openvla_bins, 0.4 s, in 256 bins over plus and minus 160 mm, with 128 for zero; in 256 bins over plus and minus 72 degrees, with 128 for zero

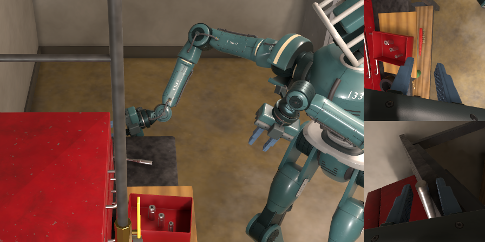R -264 40 2134, -94 33 -7, 22 75 63, 38. L 212 60 1657, -40 60 70, 89 42 15, 34. Camera 1426, 4 -76 -65

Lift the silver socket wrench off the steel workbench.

128 128 128 128 128 128 0 128 128 128 128 128 128 78
